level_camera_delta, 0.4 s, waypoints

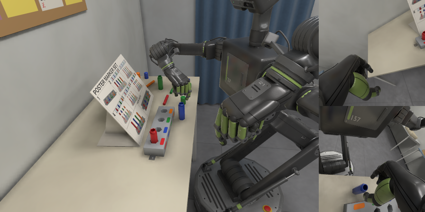R 62 470 823, -1 100 0, 75 1 -66, 26, tips 15 18 124, 15 76 126, 6 43 74, -10 40 66, -22 39 59. L 137 298 328, 0 100 1, 99 0 12, 26, tips 16 -18 124, 15 -76 125, 6 -44 74, -10 -40 66, -22 -39 60. Base. Camera 599, -4 53 85, 100 8 0

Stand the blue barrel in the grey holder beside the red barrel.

R498534498500500500493t500505500i500494500r500500500l501500499 L500500500500500500501t500500500i500500500m500500500r500500499l500500500 B500500500
